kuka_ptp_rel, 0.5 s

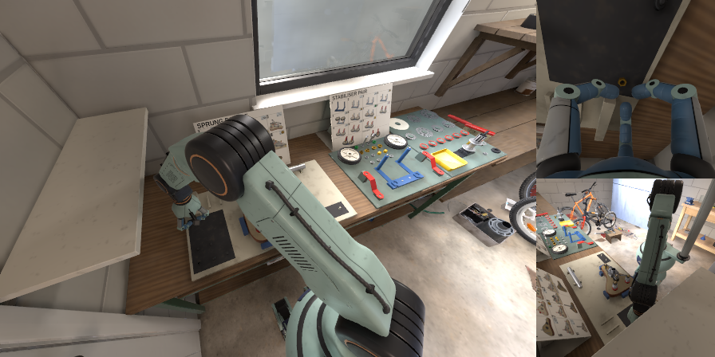R joints -34 44 86 0 42 -44, 455 342 47, -1 8 -100, 21 97 7, 21, tips 0 -19 132, 16 9 132, -16 10 132. Torso joints 283. Base. Head -22 51. Camera 43 182 709, 59 -23 -77, -37 -93 0

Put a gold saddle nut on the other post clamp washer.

PTP_REL {A1 -0.06, A2 0.17, A3 0.41, A4 -0.46, A5 -0.56, A6 -3.17}
GRIP(20.9)
